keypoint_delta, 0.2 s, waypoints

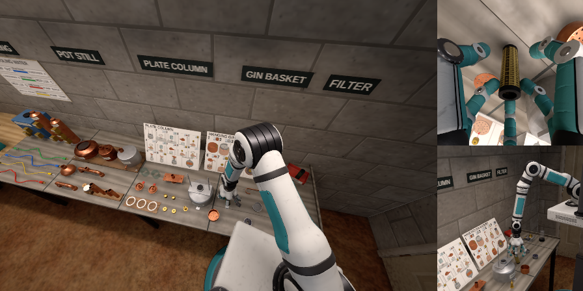R 57 961 357, 0 100 0, -91 0 41, 63, tips 0 -53 146, 50 -16 146, 13 18 147, -26 35 146, -22 -7 148. Base. Camera 1812, 0 79 62, 100 0 0

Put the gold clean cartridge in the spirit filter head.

R503494494496500502504501498t500500500i500500500m498498499r499501500l501501499 B500500500
